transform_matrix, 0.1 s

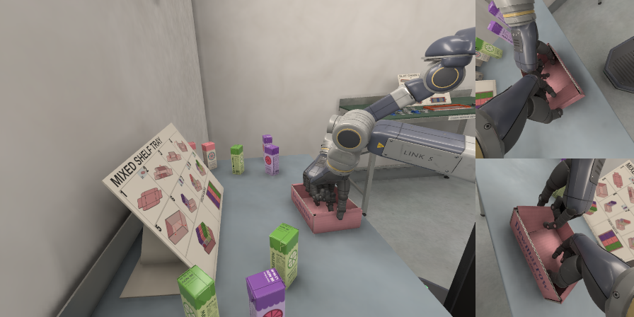R 530 -17 897, 1 0 -100, 77 64 1, 17, tips 15 24 124, 16 67 125, 7 43 74, -10 40 66, -21 39 60. L 535 98 933, -3 28 -96, -10 96 28, 14, tips 14 -31 126, 15 -76 125, 6 -43 72, -10 -41 64, -21 -40 58. Base. Camera 774 584 1293, 1 -93 -37, -100 2 -7
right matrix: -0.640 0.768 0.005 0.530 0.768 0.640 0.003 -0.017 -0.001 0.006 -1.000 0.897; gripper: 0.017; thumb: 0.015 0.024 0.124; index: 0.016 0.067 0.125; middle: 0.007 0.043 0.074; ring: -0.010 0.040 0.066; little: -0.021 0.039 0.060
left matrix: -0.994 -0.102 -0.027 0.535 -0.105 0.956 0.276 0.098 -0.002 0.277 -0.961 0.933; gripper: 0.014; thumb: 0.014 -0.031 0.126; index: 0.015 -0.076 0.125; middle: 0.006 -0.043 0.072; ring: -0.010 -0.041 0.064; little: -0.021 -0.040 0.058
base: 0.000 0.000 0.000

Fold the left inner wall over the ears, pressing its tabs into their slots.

right matrix: -0.642 0.767 -0.005 0.528 0.767 0.642 -0.003 -0.019 0.001 -0.006 -1.000 0.882; gripper: 0.020; thumb: 0.016 0.021 0.125; index: 0.016 0.069 0.126
left matrix: -0.995 -0.100 -0.028 0.536 -0.104 0.956 0.274 0.096 -0.001 0.276 -0.961 0.931; gripper: 0.000; thumb: 0.015 -0.038 0.124; middle: 0.006 -0.044 0.073
